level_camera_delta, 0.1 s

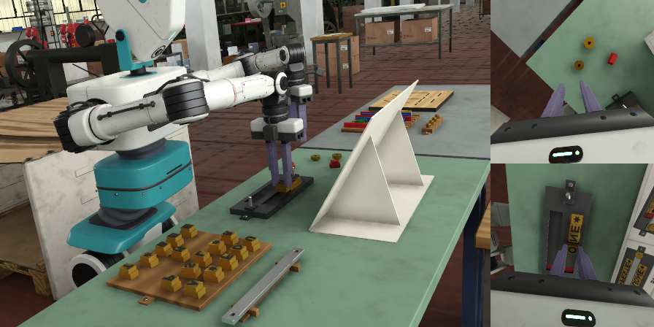R 49 458 1290, 0 100 0, 85 0 -52, 24. L 125 423 1597, 0 100 1, 43 1 -90, 38. Camera 496, -3 30 95, 99 10 0

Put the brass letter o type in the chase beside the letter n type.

R501505503500499500491
